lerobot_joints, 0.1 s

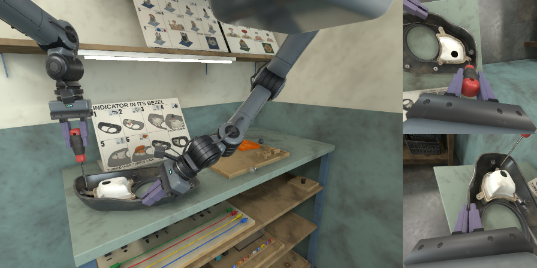R joints 40 5 -119 86 21 -42 -153, 279 197 896, 44 63 -65, 90 -22 39, 6. L joints 81 52 -101 95 -74 -6 115, 459 328 1041, -5 2 -100, 30 95 0, 32. Torso joints 620. Base. Camera -224 364 1217, 79 -55 -26, -58 -82 -2
{"right_j1.pos": 39.6, "right_j2.pos": 5.2, "right_j3.pos": -118.9, "right_j4.pos": 85.7, "right_j5.pos": 21.0, "right_j6.pos": -41.8, "right_j7.pos": -153.0, "right_grip.pos": 7, "left_j1.pos": 80.6, "left_j2.pos": 52.3, "left_j3.pos": -101.4, "left_j4.pos": 95.2, "left_j5.pos": -74.5, "left_j6.pos": -6.1, "left_j7.pos": 115.0, "left_grip.pos": 34, "t1.pos": 620.3, "forward.pos": 0.0, "left.pos": 0.0, "turn_left.pos": 0.0}

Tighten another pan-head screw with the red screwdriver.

{"right_j1.pos": 39.5, "right_j2.pos": 5.0, "right_j3.pos": -119.2, "right_j4.pos": 85.4, "right_j5.pos": 21.4, "right_j6.pos": -42.1, "right_j7.pos": -153.4, "right_grip.pos": 0, "left_j1.pos": 82.7, "left_j2.pos": 51.7, "left_j3.pos": -105.1, "left_j4.pos": 96.1, "left_j5.pos": -72.8, "left_j6.pos": -6.7, "left_j7.pos": 90.4, "left_grip.pos": 0, "t1.pos": 620.1, "forward.pos": 0.0, "left.pos": 0.0, "turn_left.pos": 0.0}
